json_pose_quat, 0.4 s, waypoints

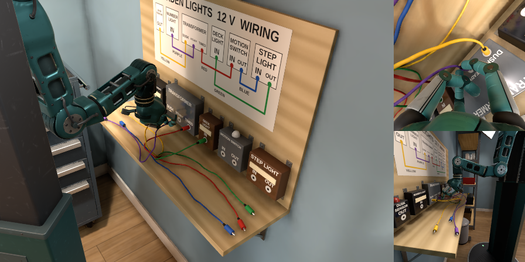R 412 -211 63, 54 -34 -77, 65 -42 64, 21, tips 0 29 104, 12 7 149, -12 7 149. Base. Camera -538 -442 690, 82 11 -56, 15 -99 3
{"arm": {"position": [0.412, -0.211, 0.063], "rotation": [0.296, 0.825, 0.452, 0.163], "gripper": 0.021, "thumb": [0.000, 0.029, 0.104], "index": [0.012, 0.007, 0.149], "middle": [-0.012, 0.007, 0.149]}, "base": [0.000, 0.000, 0.000]}

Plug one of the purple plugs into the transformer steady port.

{"arm": {"position": [0.424, -0.224, 0.065], "rotation": [0.295, 0.827, 0.450, 0.161], "gripper": 0.006, "index": [-0.001, -0.001, 0.140], "middle": [0.001, -0.001, 0.140]}}
